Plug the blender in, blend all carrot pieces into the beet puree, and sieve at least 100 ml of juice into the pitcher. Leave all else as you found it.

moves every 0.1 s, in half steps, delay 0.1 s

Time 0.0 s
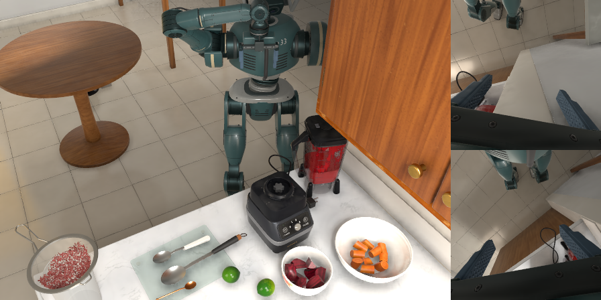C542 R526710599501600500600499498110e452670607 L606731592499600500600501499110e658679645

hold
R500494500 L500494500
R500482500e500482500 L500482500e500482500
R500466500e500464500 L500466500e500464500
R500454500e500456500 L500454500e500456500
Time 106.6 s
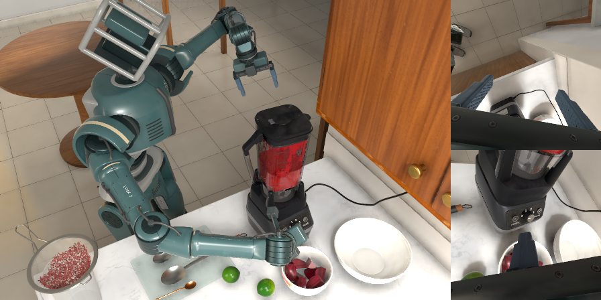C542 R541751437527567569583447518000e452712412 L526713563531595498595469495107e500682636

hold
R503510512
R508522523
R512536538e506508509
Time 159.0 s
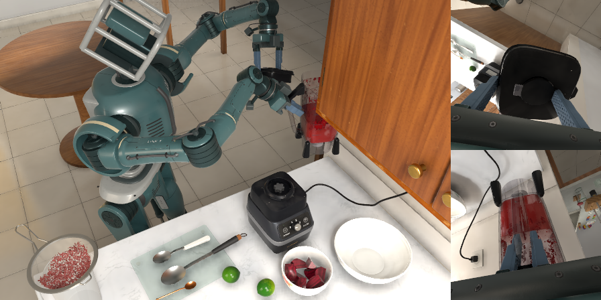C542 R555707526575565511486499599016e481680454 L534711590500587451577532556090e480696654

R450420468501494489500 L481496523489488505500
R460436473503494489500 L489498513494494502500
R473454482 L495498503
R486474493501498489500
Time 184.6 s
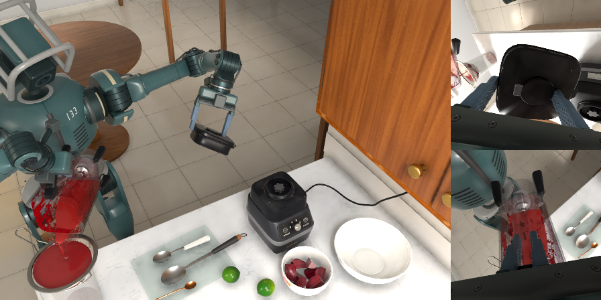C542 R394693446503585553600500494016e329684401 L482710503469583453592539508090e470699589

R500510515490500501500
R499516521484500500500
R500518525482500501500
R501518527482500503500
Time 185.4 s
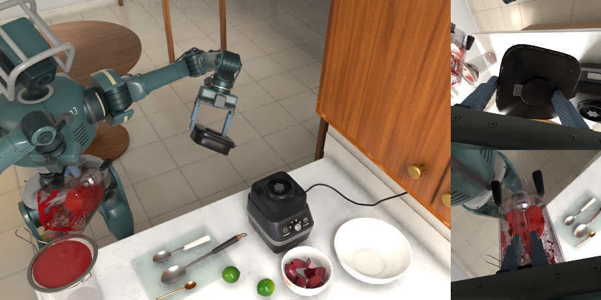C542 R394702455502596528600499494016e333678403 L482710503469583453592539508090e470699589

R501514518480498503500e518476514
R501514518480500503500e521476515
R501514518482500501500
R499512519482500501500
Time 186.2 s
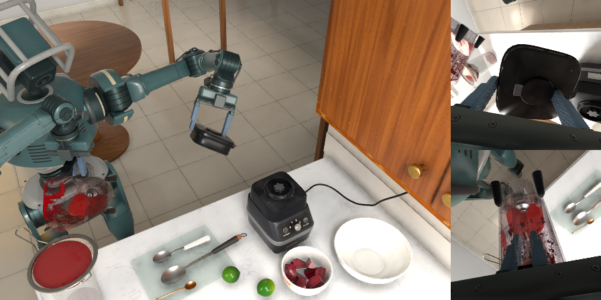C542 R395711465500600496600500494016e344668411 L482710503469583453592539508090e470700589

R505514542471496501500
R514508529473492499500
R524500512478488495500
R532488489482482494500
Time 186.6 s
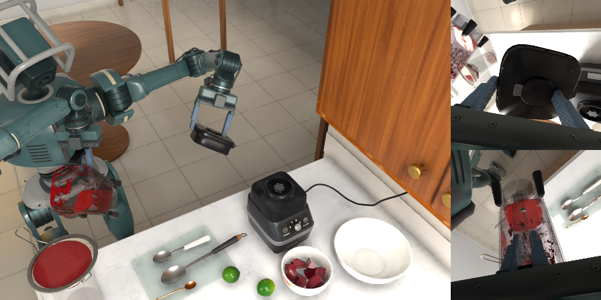C542 R398715472501597475600498499016e355661422 L482710503469583453592539508090e470700589

R541482475484474494500e498478517
R547478467483472492500e485470514
R548474463483472490500e487480507
R548472463485470491500e491492498
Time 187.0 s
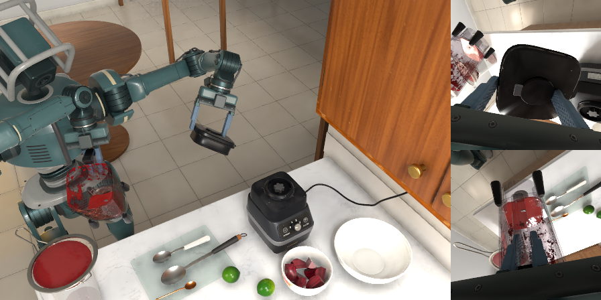C542 R407712467512593466598494519016e355657426 L482710503469583453592539508090e470700589

R548474463485470491500e493498496
R549474465485472491500e493500496
R549474466485472489500e492502494
R551472464485470489500e492502492
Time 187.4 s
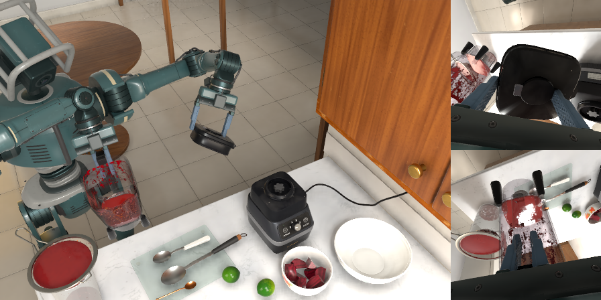C542 R418707458526588461591491541016e353657424 L482710503469583453592539508090e470700589

R549472465485470489500e491504490
R549472465485472489500e491504490
R549474466485470489500e489504490
R549472466485470489500
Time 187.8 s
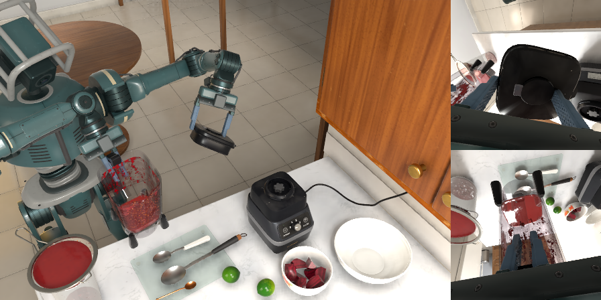C542 R429703450541582460578491562016e351659421 L482710503469583453592539508090e470699589

R547472467484472488500
R547472467484472488500
R548472469485470489500
R550472468484470488500
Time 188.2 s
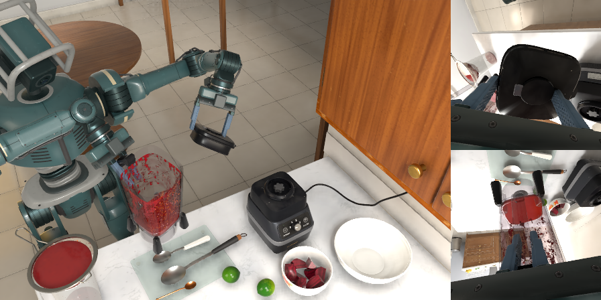C542 R439699443553576463563493577016e349662418 L482710503469583453592539508090e470700589

R548472471484472488500
R537474476487478489500
R525478483489484490500
R513484493494492493500
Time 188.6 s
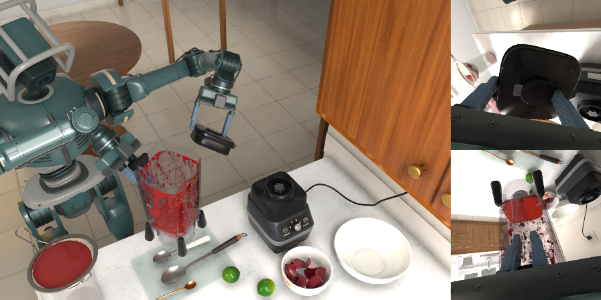C542 R450694435565569469544499590016e349665416 L482710503469583453592539508090e470700589

hold
hold
hold
hold
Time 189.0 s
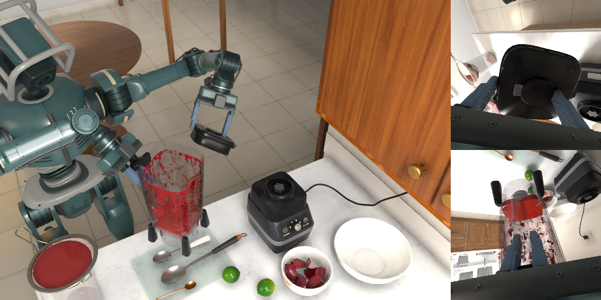C542 R451693435566568469543499591016e349665415 L482710503469583453592539508090e470700589

hold
hold
hold
hold
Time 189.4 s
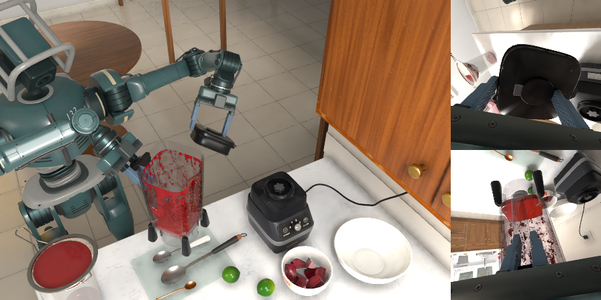C542 R451693435566568469543499590016e349665415 L482710503469583453592539508090e470699589

hold
hold
hold
hold
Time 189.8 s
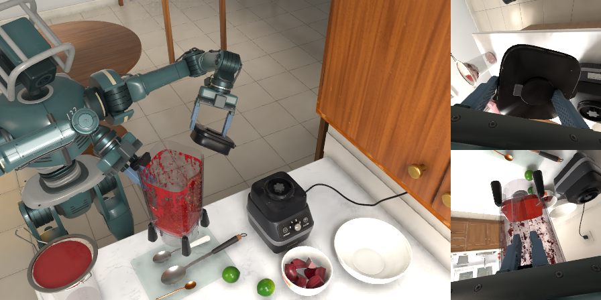C542 R451693435566568469543499590016e349665415 L482710503469583453592539508090e470700589

hold
hold
hold
hold
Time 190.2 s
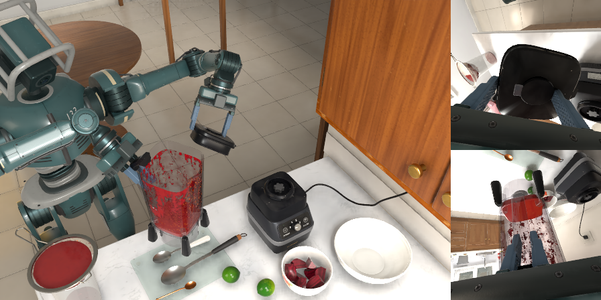C542 R451693435566568469543499590016e349665415 L482710503469583453592539508090e470700589

B501501502
B505505510
B510511520
B515517530
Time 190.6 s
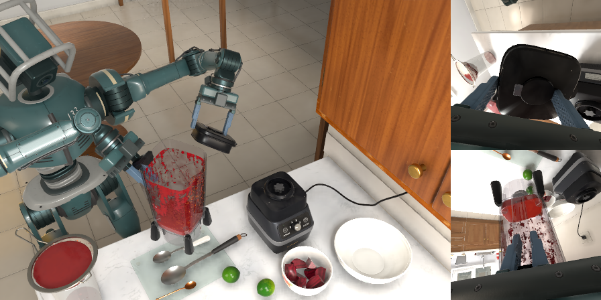C542 R454693436567568471541499591016e351665415 L484710505470583453592538510090e470699590

B519522539
B523527547
B526531554
B528534559
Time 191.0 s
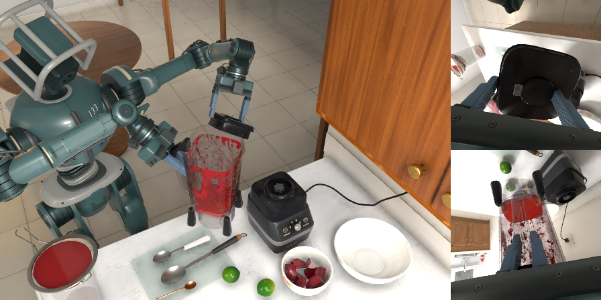C542 R478693449570568479529499596016e376665415 L499710521476583449590538521090e474700603

B529536563
R499494502 B530537565
B530537565
B529536564
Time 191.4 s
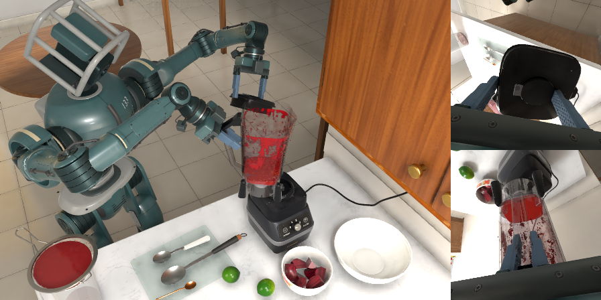C542 R510693475573568494509499600016e416665421 L517710550487583446584539538090e476700624

B528534561
B526532556
R496492499500500494500 B524528549
B520523542
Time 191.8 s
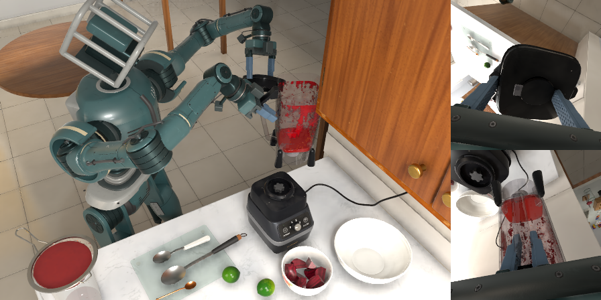C542 R535694505573568507491499600016e453666435 L528710579497583444575539553090e474700645

B516518533
R495492497 B511513523
B506507513
hold
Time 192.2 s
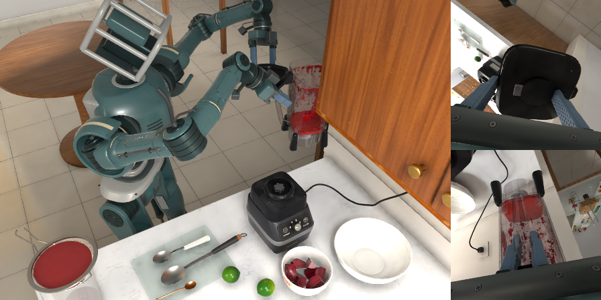C542 R545694521572568514482499598016e472666445 L532711595502583444570539560090e471700657

hold
hold
hold
hold
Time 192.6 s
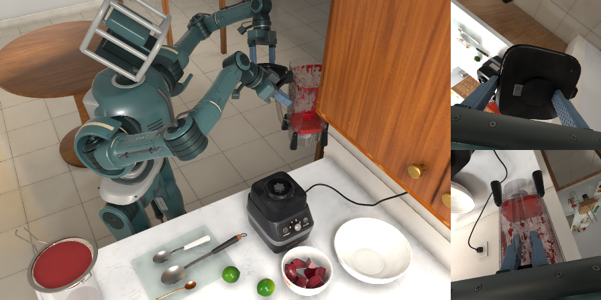C542 R545693520572568514482499598016e474666446 L531710594502583444570539560090e471699657

R496492499502500499500
hold
hold
hold
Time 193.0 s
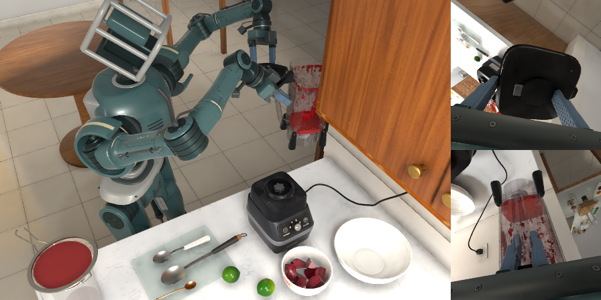C542 R545693521570570514482498598016e474666446 L531710594502583444570539560090e471699658

hold
hold
hold
hold
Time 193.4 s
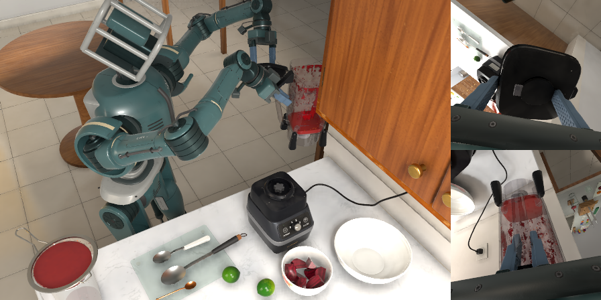C542 R545693521571569514482498598016e474666446 L531710595502583444570539560090e471699658

hold
hold
hold
hold
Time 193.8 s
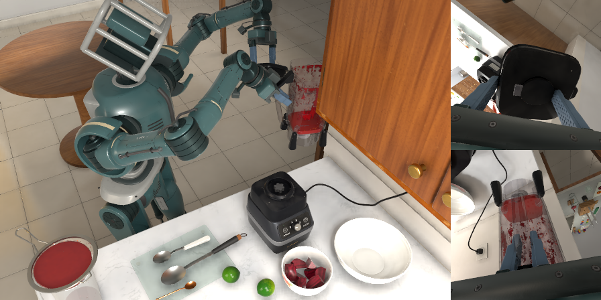C542 R545693521571569514482498598016e474666446 L531710595502583444570539560090e471700658

hold
hold
hold
hold
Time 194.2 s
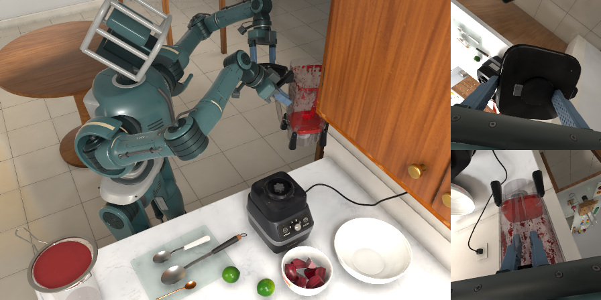C542 R545693521571569514482498598016e474666446 L531710595502583444570539560090e471700658

hold
R507504504
R517518510500502494500
R531538517500506494500
